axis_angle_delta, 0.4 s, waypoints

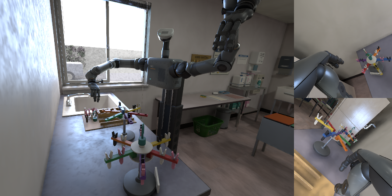R 577 -196 190, 15 20 -97, 19 95 23, 19, tips 17 21 124, 26 71 125, 6 44 75, -13 40 67. L 440 606 580, 0 0 -100, -100 0 0, 96, tips 17 13 122, 29 -106 123, 6 -107 125, -18 -107 121. Base. Camera 1024 818 535, -67 -69 -28, -73 68 6

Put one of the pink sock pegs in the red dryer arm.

right position: 1.1 -12.6 -6.9; rotation: -0.45 0.44 -0.78 22.4; gripper: 2.0; thumb: 0.0 0.0 0.0; index: 0.0 0.0 0.0; middle: 0.0 0.0 0.0; ring: 0.0 0.0 0.0
left position: 0.0 0.0 0.0
base: 0.0 0.0 0.0
